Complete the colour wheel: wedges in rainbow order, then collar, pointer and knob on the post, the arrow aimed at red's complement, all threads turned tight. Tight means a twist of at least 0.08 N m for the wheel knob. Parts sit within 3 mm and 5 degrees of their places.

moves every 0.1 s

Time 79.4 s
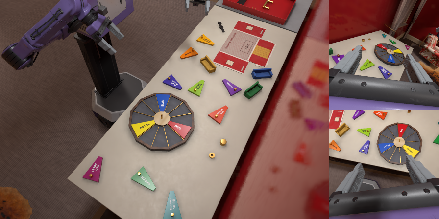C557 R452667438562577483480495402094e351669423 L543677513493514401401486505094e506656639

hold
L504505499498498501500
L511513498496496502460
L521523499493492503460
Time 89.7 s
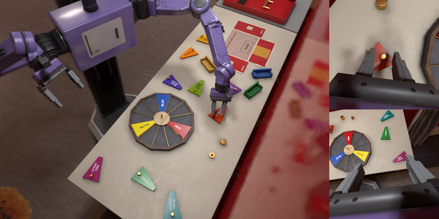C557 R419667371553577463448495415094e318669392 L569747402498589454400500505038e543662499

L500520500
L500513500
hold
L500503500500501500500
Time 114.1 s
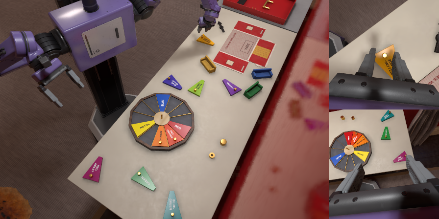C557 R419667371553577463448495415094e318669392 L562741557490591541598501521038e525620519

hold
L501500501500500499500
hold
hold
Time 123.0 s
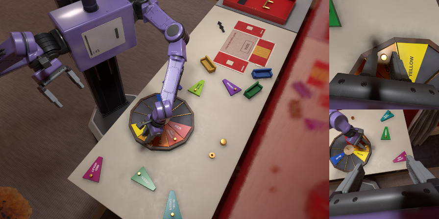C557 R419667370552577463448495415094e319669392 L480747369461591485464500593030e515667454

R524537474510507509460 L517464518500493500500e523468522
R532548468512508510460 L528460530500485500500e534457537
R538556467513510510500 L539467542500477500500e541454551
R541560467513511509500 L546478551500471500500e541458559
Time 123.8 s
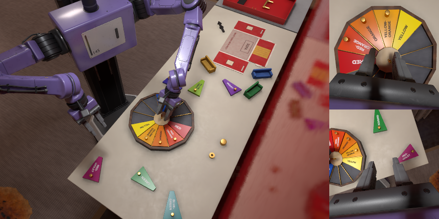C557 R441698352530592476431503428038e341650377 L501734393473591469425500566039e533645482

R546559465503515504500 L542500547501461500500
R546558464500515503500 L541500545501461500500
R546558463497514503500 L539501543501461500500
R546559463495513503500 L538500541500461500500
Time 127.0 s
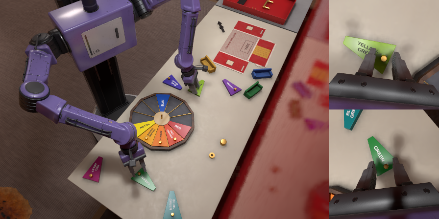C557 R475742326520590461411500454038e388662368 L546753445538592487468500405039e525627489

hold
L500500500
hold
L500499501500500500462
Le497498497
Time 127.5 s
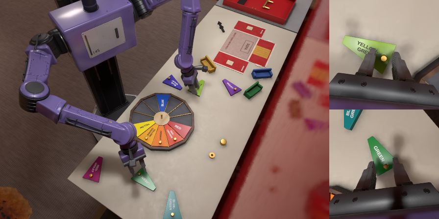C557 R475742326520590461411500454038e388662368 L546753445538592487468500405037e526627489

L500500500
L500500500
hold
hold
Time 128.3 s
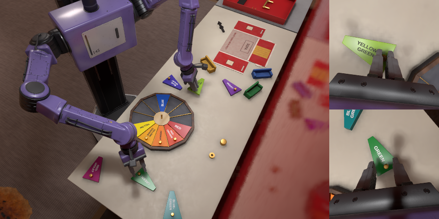C557 R475742326519590461411500454038e388662368 L544747444538592487468500405012e522622490

L461446478500517500500
L449455471500521500500e468472511
L440471465501524500500e473482497
L434484461501525500500e477491485
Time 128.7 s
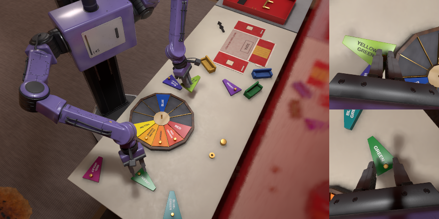C557 R475742326520590461411500454038e388662368 L531732436535591480450500413012e512612494

L430493460500526500500e481497476
L428498459500526500500e482501472
L428500460499526501500e482503469
L427501459500526501500e482506468
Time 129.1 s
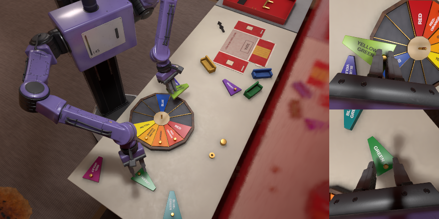C557 R475742326520590461411500454038e388662368 L510730424529591472429501430012e506612486

L427500459500526501500e481507468
L426501459500526501500e481510468
L426502459500526501500e481512467
L427506460499526501500e480515465
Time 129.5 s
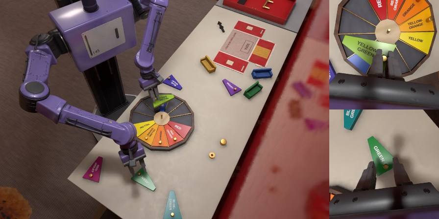C557 R475742326520590461411500454038e388662368 L488730411520592466413501451012e500614476

L431516463499525501500e478521460
L438526467499523501500e477526458
L452533475500516501500e478527461
L468534483
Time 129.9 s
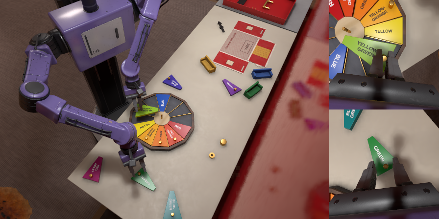C557 R475742326520590461411500454038e388662368 L469737400511592462403501474012e493621464

L483526491
hold
hold
hold
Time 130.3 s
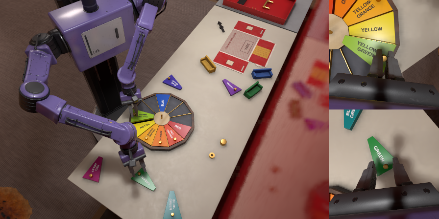C557 R475742326520590461411500454038e388662368 L465743398509592462403500477012e490625459

hold
L499501499499500500500
L498503499
L498505499
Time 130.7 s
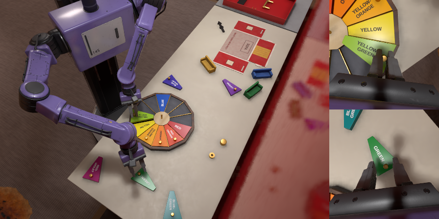C557 R475742326520590461411500454038e388662368 L464744397509592461403500477013e490626459

L498506500e503507496
L500507500e508508496
L501506500e511509496
L501506500e508508497
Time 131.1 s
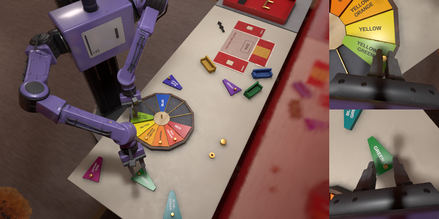C557 R475742326520590461411500454038e388662368 L464746397509591461403500477012e492628457

L501506500
L500506500
L500505500
hold
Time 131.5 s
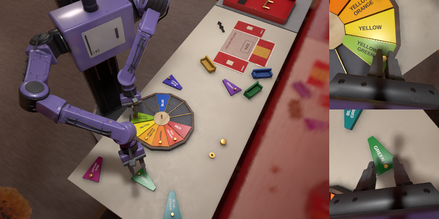C557 R475741326520590461411500454038e388662368 L464747398509591460403500477012e493629457

hold
hold
L500500499
L500497499
L501493499501500500500
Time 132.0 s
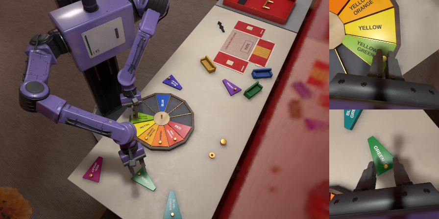C557 R475742326520590461411500454038e388663368 L464747398509591461403500477013e493630457

L501490499503500500500
L501490499504500501500
L500493499506500501500
L500496499
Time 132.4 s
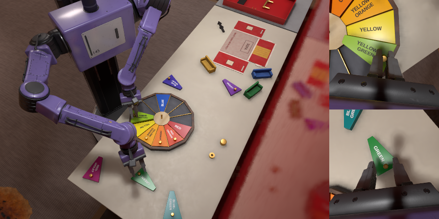C557 R475742326520590461411500454038e388662368 L465745397509593463403500477013e494629458

hold
hold
hold
hold
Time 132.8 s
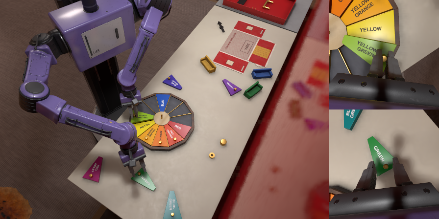C557 R475742326520590461411500454038e388662368 L465744397508594466403500477013e495629458

L499500501500499501500
L499500502
L499502502
L499504502
L500506501e496501497
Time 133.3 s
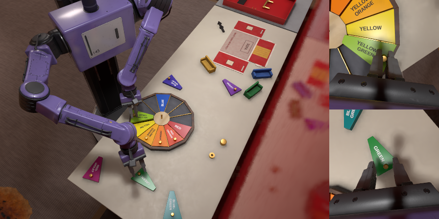C557 R475742326520590461411500454038e388662368 L464744397508594466403499476013e495629458

L501506501
L501506500
L501506500
L500506500
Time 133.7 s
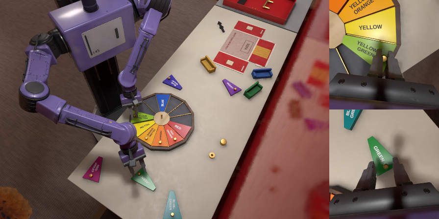C557 R475742326520590461411500454038e388662368 L464746398508594467403499476013e494630457

L500505500
hold
L500502500
hold
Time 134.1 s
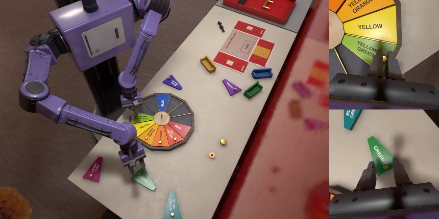C557 R475742326520590461411500454038e388662368 L465748397508594466403500476013e494631456

hold
hold
R500507501 L500500500500500500517
R500514501500501499500
R500523502
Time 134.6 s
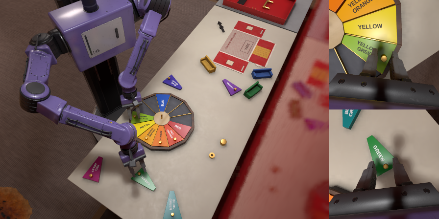C557 R475743326520590461411500455038e388663368 L465748398508594466403500476030e494631456

R500526501 L500500500
R500525501
R500520501
R500513501
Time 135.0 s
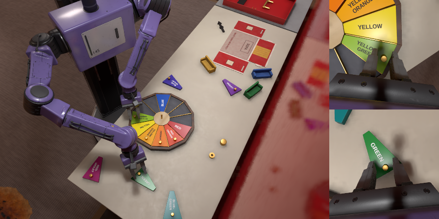C557 R475751327520590461411500455038e390667368 L465748397508594466403500476030e494631456

hold
hold
hold
R500500500500500500462
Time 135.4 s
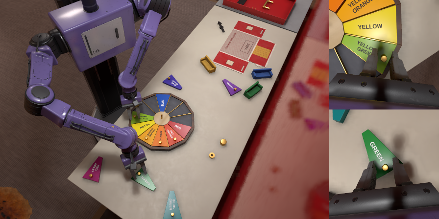C557 R475752327520590461411501455038e390668368 L465748398508594466403500476030e494631456

hold
hold
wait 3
R499488503 L503488501
R499475507 L509475503500499500500
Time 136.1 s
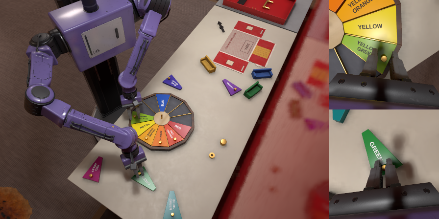C557 R475752327520590461411500455012e390668368 L465748398508594467403500476030e494631456

R499457516500499500500 L524461507500495500500
R499445527500498500500 L539456513500492500500
R499445542500497500500 L555461519499488500500e530473543
R499452554500496500500 L565470523499487500500e530477545
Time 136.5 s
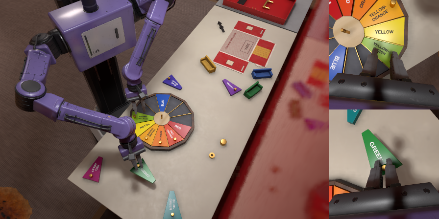C557 R474738333521590461411501454012e385659368 L474735400510594467405499470030e502623466

R498468565500495501500 L571480526499486499500
R497481572500495501500 L573486528500486499509
R497492576500495501500 L574489530500486499500
R497497578500495500500 L574491532500486499500e526492545
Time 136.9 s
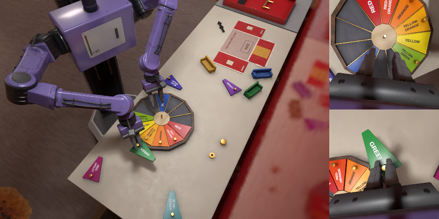C557 R473730354522590462414500449012e382652369 L496730409515593468410499456039e511618480

R497500579500494500500 L573491534499486499500e523493546
R496500579500494500500 L572491535499486499500e520495546
R496500579501494500500 L571491537499486499500e518497547
R496500579501495500500 L571491538500485499500
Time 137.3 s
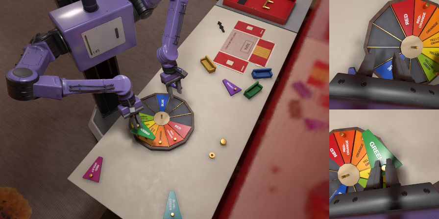C557 R472729377525590463417500444012e386648370 L518727420520593469417499444039e518616495

R496503579501495501500 L571491540500485499500
R497506577500495501500 L570491541500485498500
R497515573500495500500 L569491542500486498500
R497525566500495500500 L566491541500487498500e506504542
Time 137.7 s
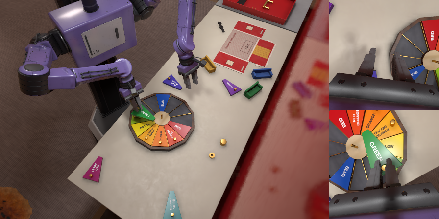C557 R471731401526590465420500440012e396646374 L539724432525593472427499432039e522617510

R497532550 L556492537500488499500e503503535
R498532532 L544493530500490499500
R499524516 L528495519
R499514507 L515497510
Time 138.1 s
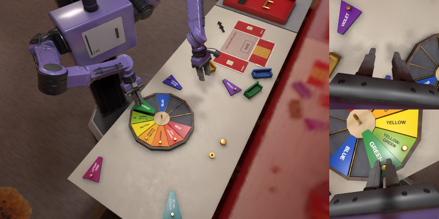C557 R470739414527590465422500438012e407651377 L553722442528592474434499425039e523618520

hold
hold
hold
hold
R500502499501500500500
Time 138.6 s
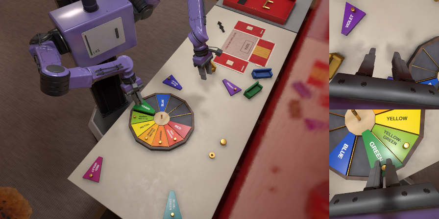C557 R470742415527590466422500438012e408652377 L555722444530592475436500423039e523618521

R500505499
R500507499 L500500500
R500508500
R501507500
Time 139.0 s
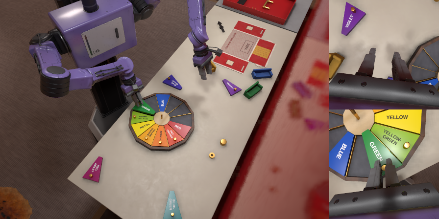C557 R470744415527590467422500438012e408653377 L555722444530592475436500423039e523618521

R501506500
R501506500
R500506500
R500506500
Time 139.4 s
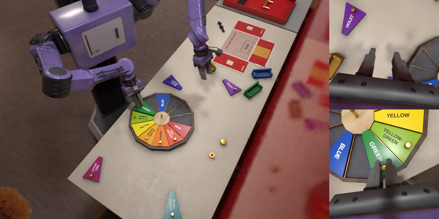C557 R470746415527590467422500438012e409654377 L555722444530592475436500423039e523618521

R500505500
R500504500
hold
hold
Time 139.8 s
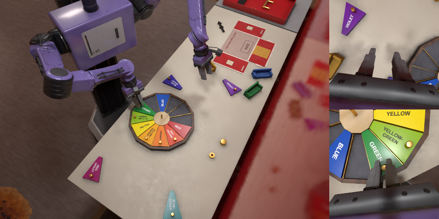C557 R470747414527590467422501438012e409655377 L555722444530592475436500423039e523618521

hold
R500500500500500500517
hold
hold
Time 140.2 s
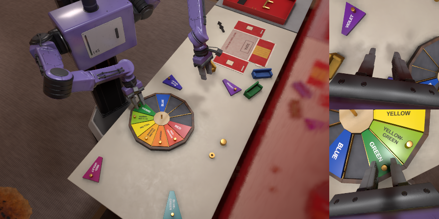C557 R470747414527590467422501438029e409655377 L555722444530592475436500423039e523618521

hold
R500498500
R498488497
R496475492500502500500
R488464478500508500500
